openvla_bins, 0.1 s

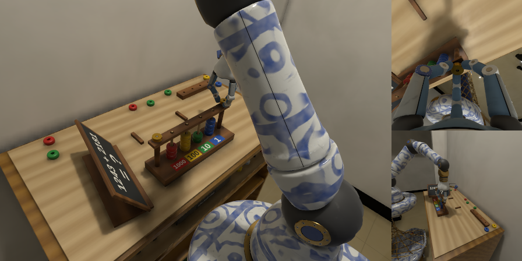R 90 -99 776, -8 77 63, 96 23 -16, 20, tips 0 -16 146, 16 10 146, -16 9 146. Base. Camera 570, 10 -76 -64

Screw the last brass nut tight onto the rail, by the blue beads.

128 128 128 125 160 155 9 128 128 128 128 128 128 128 128 128 128 128 128
